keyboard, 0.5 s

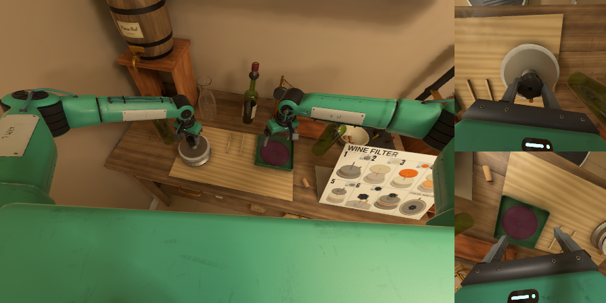R 209 607 433, 0 100 0, -95 0 -31, 100. L -166 668 475, 0 100 0, -91 0 41, 47. Base. Head 3 58. Camera 801, 0 85 53, 100 0 0

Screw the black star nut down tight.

L> s1 q11 z19
